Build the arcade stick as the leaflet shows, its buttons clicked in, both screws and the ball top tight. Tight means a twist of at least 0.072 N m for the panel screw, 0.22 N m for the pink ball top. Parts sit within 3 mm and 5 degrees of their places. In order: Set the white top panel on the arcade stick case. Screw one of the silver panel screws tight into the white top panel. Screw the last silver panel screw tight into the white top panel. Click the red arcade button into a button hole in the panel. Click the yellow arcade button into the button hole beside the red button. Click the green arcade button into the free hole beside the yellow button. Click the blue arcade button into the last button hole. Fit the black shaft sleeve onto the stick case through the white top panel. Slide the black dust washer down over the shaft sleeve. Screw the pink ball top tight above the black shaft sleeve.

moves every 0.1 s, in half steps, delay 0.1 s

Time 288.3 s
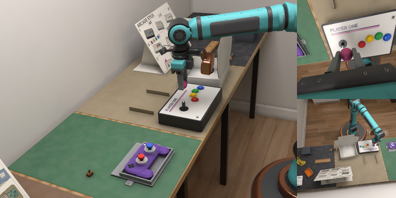C530 R520680562501600501537499593032

R500530494
hold
R502500501
hold
hold
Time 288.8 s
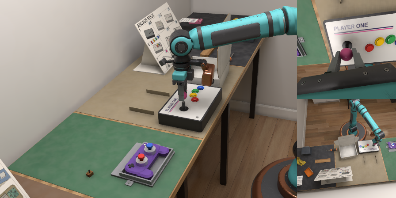C530 R520686560500600500534500594032

hold
hold
R504498501
R506498502
hold
hold
R504498501
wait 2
R502500501
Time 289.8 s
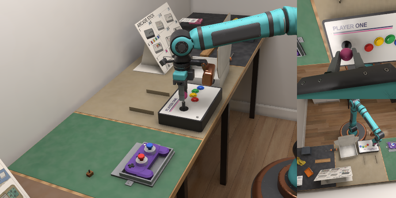C530 R520686560500600500534500594032

R502502501
R502506501
R504508501
R504508501
R502506501
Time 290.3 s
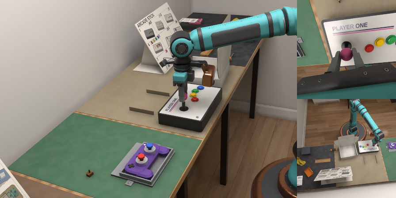C530 R520688561500600500534500594032

hold
R502500501
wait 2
R502498501
R502500501500508500500
R502500501500546500500
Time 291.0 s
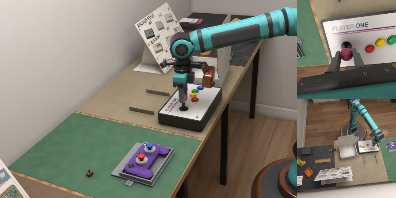C530 R520689560500600500535500594032

R502500501500588500500
R502500501500620500500
R502500501500628500500
R502500501500630500500
R502500501500630500500
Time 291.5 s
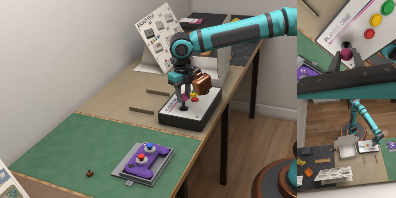C530 R520689560500600500593500537032

R502500501500632500500
R504500501502632501500
R504500501502630501500
R504500501500630500500
R504500501500630500500
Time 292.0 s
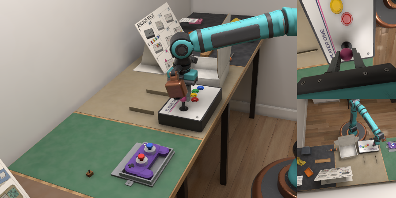C530 R520689560500600500580500440032

R504500501500632500500
R504500501500630500500
R504500501500630500500
R504500501500630500500
R504500501502632501500
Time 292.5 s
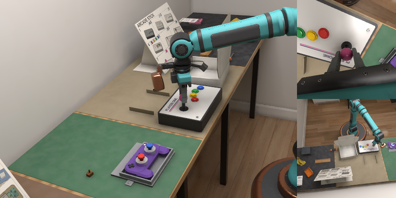C530 R520689560500600500491500400032

R504500499502632501500
R504500499500632500500
R504500499500630500500
R504500499500630500500
R504500499500630500500
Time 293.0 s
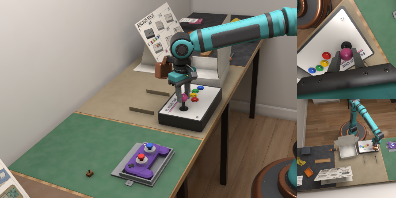C530 R520689561500600500410500456032

R504500499500632500500
R504500499500630500500
R502500499500630500500
R502500499500630500500
R502500499500632500500
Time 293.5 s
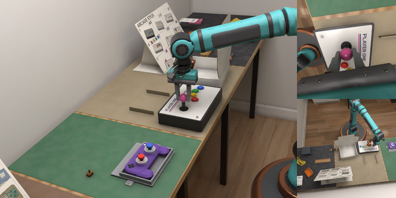C530 R520689561500600500415500553032

R502500499500632500500
R502500499500624500500
R502500499500584500500
R502500501500542500500
hold
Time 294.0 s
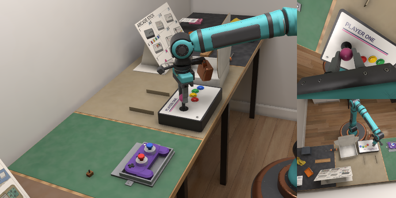C530 R520689560500600500477500597032

hold
hold
R502500499500500500510
R502500499500500500509
hold
hold
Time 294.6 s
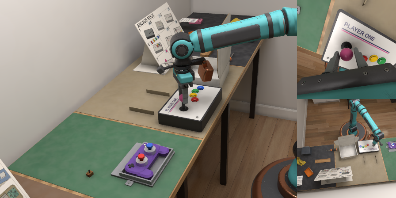C530 R520689560500600500478500598041

R504496501500476500500
R504496501500432500500
R502496501500392500500
R502498501500372500500
R502498501500370500500
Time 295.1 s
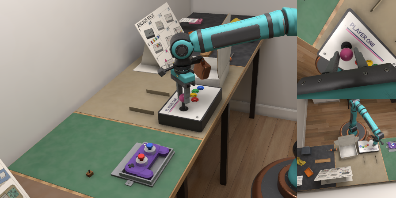C530 R520689560500600500438500579041

R502498501500370500500
R502496499499370502500
R502496499499370502500
R504496499500370500500
R504498501500370500500
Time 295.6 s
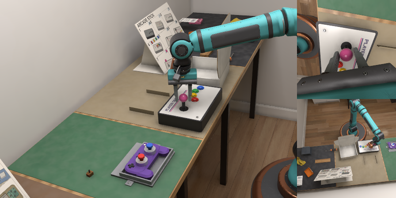C530 R520689560500600500401500488041

R502498501500368500500
R502498501499368502500
R504496501499370502500
R504498501500370500500
R504498501500370500500
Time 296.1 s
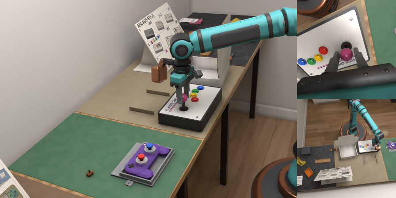C530 R520689560500600500459500409041

R502498499500370500500
R502496499500370500500
R502496501500370500500
R502498501500370500500
R502498501498370499500
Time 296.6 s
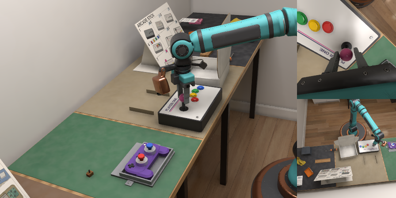C530 R520689560500600501557501418041

R504498501498370499500
R502498501500370500500
R502498501500370500500
R502496499500368500500
R502496499500368500500
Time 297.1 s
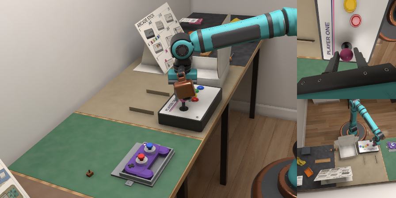C530 R520689560500600500600500507041

R502498501500370500500
R504498501500370500500
R504498501501370498500
R504496499500394500500
R502498499502438501500
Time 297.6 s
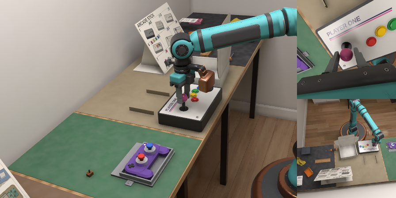C530 R520689561500600500546500589041

R502498501
hold
R502496501500500500488
hold
hold
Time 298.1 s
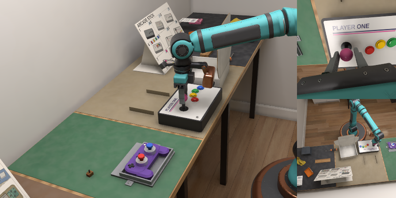C530 R520689560500600500529500596033

hold
R502498501500526500500
R502498501500568500496
R502498501500608500500
R502498501500626500500
